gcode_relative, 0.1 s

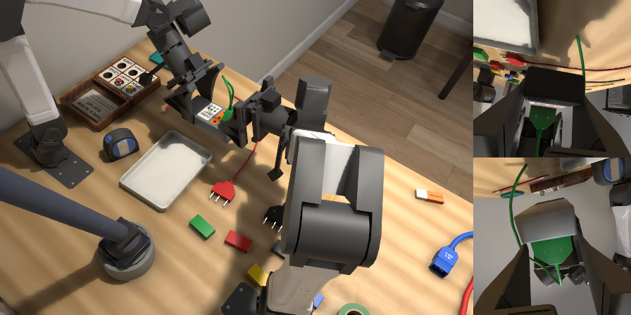R 317 -2 121, 0 97 -24, -100 1 5, 66. L 316 92 85, -3 -71 -70, 100 0 -4, 62. Camera -146 -306 742, 51 31 -81, 60 -80 7

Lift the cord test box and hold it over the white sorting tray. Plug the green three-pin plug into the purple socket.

T1 G91 G1 X0.4 Y-6.8 Z1.3
T2 G91 G1 X0.0 Y0.0 Z0.0 A0.0 B0.0 C0.0 S51.6
